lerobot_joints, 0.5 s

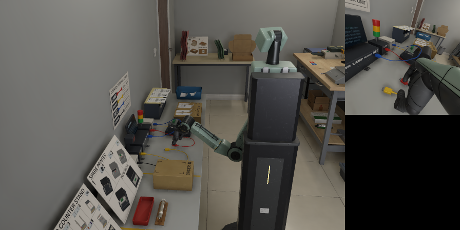R joints -81 15 109 -32 -95 73, 266 552 66, -2 37 -93, 100 6 0, 14, tips 23 33 129, 23 80 130, 8 52 90, -13 49 79. Torso joints 576. Base. Camera -1513 277 1059, 90 14 -40, 14 -99 -3
{"j1.pos": -81.0, "j2.pos": 15.4, "j3.pos": 109.3, "j4.pos": -31.7, "j5.pos": -94.5, "j6.pos": 73.4, "grip.pos": 12, "thumb_x.pos": 22.5, "thumb_y.pos": 32.7, "thumb_z.pos": 129.1, "index_x.pos": 23.3, "index_y.pos": 80.0, "index_z.pos": 130.4, "middle_x.pos": 7.6, "middle_y.pos": 52.2, "middle_z.pos": 89.7, "ring_x.pos": -13.3, "ring_y.pos": 48.5, "ring_z.pos": 79.4, "t1.pos": 576.5, "forward.pos": 0.0, "left.pos": 0.0, "turn_left.pos": 0.0}

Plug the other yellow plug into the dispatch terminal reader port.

{"j1.pos": -81.3, "j2.pos": 15.9, "j3.pos": 106.1, "j4.pos": -31.7, "j5.pos": -92.3, "j6.pos": 75.0, "grip.pos": 13, "thumb_x.pos": 22.6, "thumb_y.pos": 32.6, "thumb_z.pos": 129.1, "index_x.pos": 22.9, "index_y.pos": 80.4, "index_z.pos": 130.3, "middle_x.pos": 7.4, "middle_y.pos": 52.3, "middle_z.pos": 89.5, "ring_x.pos": -13.3, "ring_y.pos": 48.7, "ring_z.pos": 79.2, "t1.pos": 576.4, "forward.pos": -0.2, "left.pos": 0.0, "turn_left.pos": 0.0}
